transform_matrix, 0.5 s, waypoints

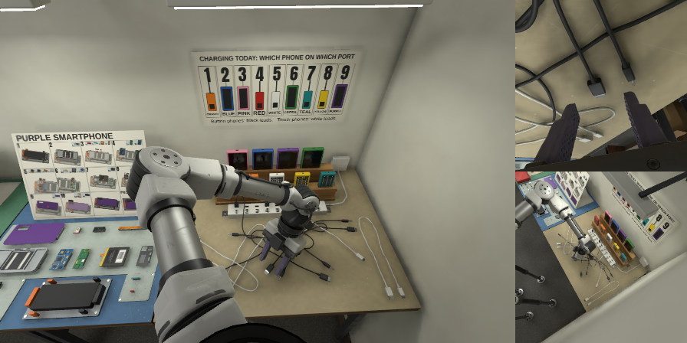R 578 -58 37, -34 37 -86, -73 -68 -1, 50. Base. Head -3 44. Camera 252 -4 724, 72 -3 -69, -5 -100 0
matrix: 0.592 -0.731 -0.339 0.578 -0.629 -0.682 0.373 -0.058 -0.504 -0.008 -0.864 0.037; gripper: 0.050
base: 0.000 0.000 0.000
head: -0.047 0.767

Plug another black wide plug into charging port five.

matrix: 0.638 -0.677 -0.367 0.581 -0.582 -0.736 0.346 -0.060 -0.504 -0.008 -0.863 0.011; gripper: 0.027
